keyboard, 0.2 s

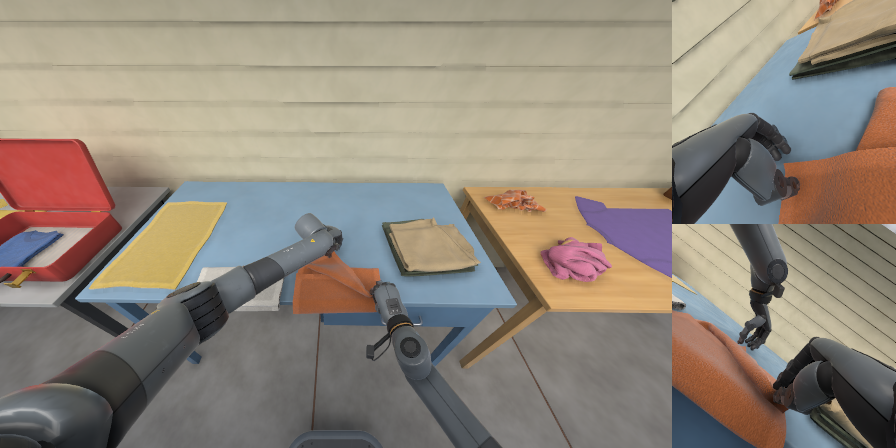R 122 639 365, -10 77 63, -12 -64 76, 0, tips 16 38 124, 24 50 125, 6 51 126, -13 48 120. L -12 657 560, 0 100 -1, -48 -1 -87, 34, tips 17 -21 123, 26 -72 125, 6 -72 124, -15 -72 121. Base. Head 0 43. Camera 1507, 0 68 73, 100 0 0

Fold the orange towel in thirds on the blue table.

L> f6 s1
